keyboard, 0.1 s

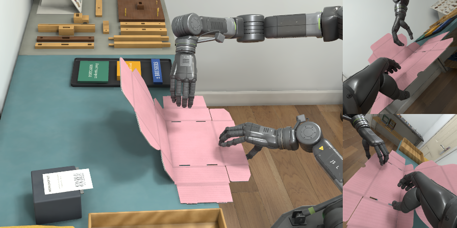R 95 845 1376, 1 100 -5, -3 -5 -100, 46, tips 15 17 124, 21 77 125, 4 77 125, -12 78 122, -27 80 109. L 236 924 1243, -55 82 16, 79 58 -22, 73, tips 15 -4 125, 21 -93 126, 4 -92 125, -12 -93 121, -27 -91 108. Base. Camera 1722, 3 55 84, 100 -5 0

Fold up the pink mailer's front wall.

R> f16 s13 i1 q1 x1 L> a1 s1 x1 thumb 0 -1 0 index 0 2 0 middle 0 1 0 ring 0 2 0 little 0 2 1
